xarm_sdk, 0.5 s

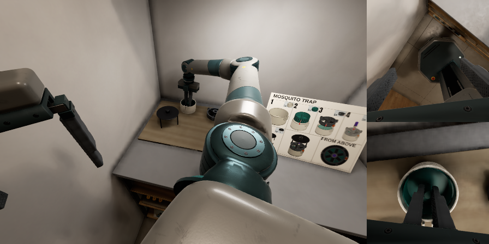R 414 -813 59, 0 -1 -100, -100 4 0, 15. L 338 -83 391, 0 0 -100, -55 -84 0, 128. Base. Head -64 42. Camera 91 -79 618, 33 -67 -67, -90 -44 0
right.set_servo_cartesian([413.8, -812.9, 58.5, -179.9, -0.3, -92.0])
right.set_gripper_position(98)
left.set_servo_cartesian([338.2, -83.0, 390.9, 179.9, 0.1, -33.1])
left.set_gripper_position(850)
base.move(0.0, 0.0, 0.0)
head.move(-63.9, 42.0)

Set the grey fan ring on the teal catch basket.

right.set_servo_cartesian([413.7, -812.8, 65.2, -180.0, -0.2, -92.3])
right.set_gripper_position(291)
left.set_servo_cartesian([338.1, -83.0, 390.9, 179.9, 0.1, -33.1])
